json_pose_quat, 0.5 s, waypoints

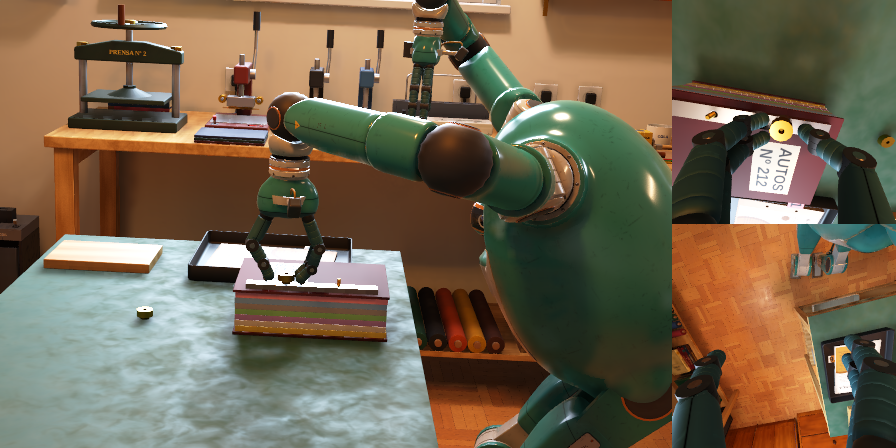R 308 -226 280, 0 0 -100, 0 100 0, 126, tips 0 -75 146, 12 74 147, -12 74 147. L 428 379 100, 1 0 -100, 95 33 1, 30, tips 0 24 145, 12 -24 147, -12 -23 147. Base. Camera 79 1731 538, 19 -95 -25, -98 -21 5
{"right": {"position": [0.308, -0.226, 0.280], "rotation": [0.001, -0.001, 1.000, 0.001], "gripper": 0.126, "thumb": [0.000, -0.075, 0.146], "index": [0.012, 0.074, 0.147], "middle": [-0.012, 0.074, 0.147]}, "left": {"position": [0.428, 0.379, 0.100], "rotation": [0.004, 0.580, 0.815, 0.002], "gripper": 0.030, "thumb": [0.000, 0.024, 0.145], "index": [0.012, -0.024, 0.147], "middle": [-0.012, -0.023, 0.147]}, "base": [0.000, 0.000, 0.000]}

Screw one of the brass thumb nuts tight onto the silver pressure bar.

{"right": {"position": [0.309, -0.226, 0.280]}, "left": {"position": [0.426, 0.380, 0.101], "rotation": [0.007, 0.069, 0.998, 0.000], "gripper": 0.031, "thumb": [0.000, 0.025, 0.145]}}
